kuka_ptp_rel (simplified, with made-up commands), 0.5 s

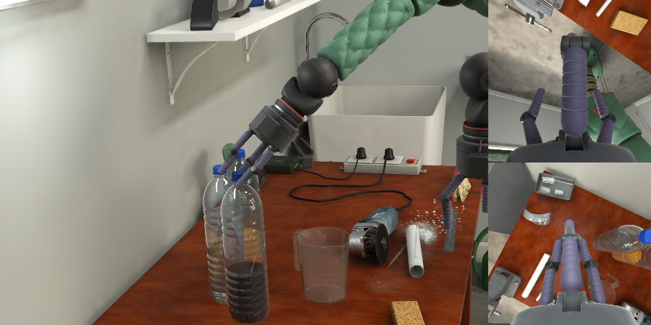R joints 19 32 18 66 -64 20 24, 747 -491 329, 63 -32 -71, -8 -93 35, 35. L joints -26 47 7 79 -21 58 39, 567 -60 295, 0 0 -100, 0 -100 0, 102. Torso joints 257. Camera 1608 705 795, -57 -77 -29, -79 61 -6

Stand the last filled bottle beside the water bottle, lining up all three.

R: GRIP(0.0)
